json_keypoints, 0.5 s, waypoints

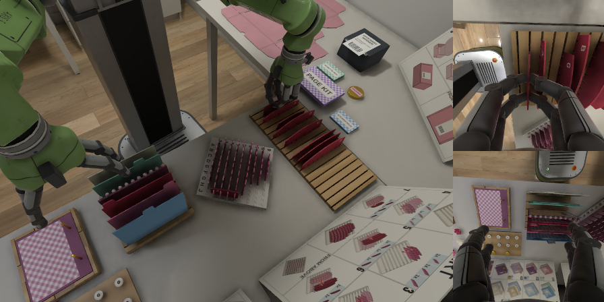R 453 -323 230, 0 0 -100, 0 100 0, 126, tips 18 -74 147, 18 74 147, -18 74 147, -18 -74 147. L 423 231 49, 6 -11 -99, 99 -9 7, 0, tips 18 5 145, 18 -6 146, -18 -6 145, -18 5 145. Base. Camera 737 -251 654, -38 35 -86, 62 78 4
{"right": {"points": [453.1, -322.9, 349.7, 452.8, -395.9, 229.6, 452.8, -249.8, 229.7], "thumb": [18.4, -73.8, 146.7], "index": [18.4, 73.7, 146.7], "middle": [-18.4, 73.7, 146.7], "ring": [-18.4, -73.7, 146.7]}, "left": {"points": [415.7, 243.7, 167.9, 432.7, 229.7, 49.6, 412.8, 231.6, 48.2], "thumb": [18.5, 5.0, 145.4], "index": [18.4, -6.2, 146.0], "middle": [-18.4, -6.0, 145.1], "ring": [-18.4, 5.4, 145.1]}, "base": [0.0, 0.0, 0.000]}

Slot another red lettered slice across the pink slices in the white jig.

{"right": {"points": [452.8, -322.8, 349.8, 452.5, -395.9, 229.8, 452.6, -249.8, 229.8]}, "left": {"points": [413.1, 220.4, 232.1, 431.1, 206.7, 113.8, 411.1, 207.8, 112.3], "thumb": [18.5, -25.4, 122.8], "index": [18.4, 37.3, 109.7], "middle": [-18.4, 35.2, 111.1], "ring": [-18.4, -36.0, 111.7]}}
